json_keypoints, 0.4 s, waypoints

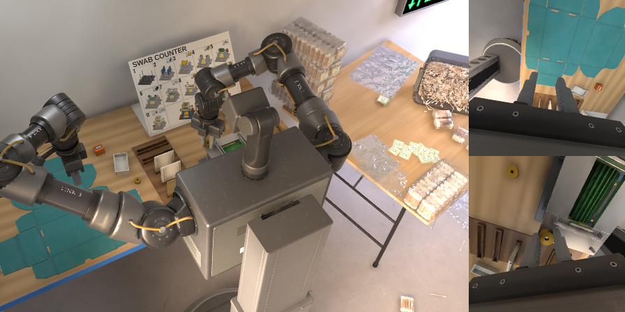R 493 -108 128, 0 0 -100, -83 -56 0, 22. L 409 370 312, 0 0 -100, 100 -3 0, 32. Base. Camera -602 486 1557, 54 -35 -77, -49 -87 5
{"right": {"points": [493.2, -108.4, 247.9, 510.3, -96.5, 127.8, 475.3, -119.9, 127.9]}, "left": {"points": [409.5, 369.6, 431.8, 435.7, 368.8, 311.8, 383.3, 370.5, 311.9]}, "base": [0.0, 0.0, 0.000]}

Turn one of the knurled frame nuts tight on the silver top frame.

{"right": {"points": [492.5, -108.3, 248.5, 501.6, -112.5, 128.5, 482.8, -105.3, 128.5]}, "left": {"points": [409.9, 369.6, 432.0, 435.9, 368.4, 312.0, 383.6, 370.7, 312.1]}, "base": [-0.4, 0.0, 0.000]}
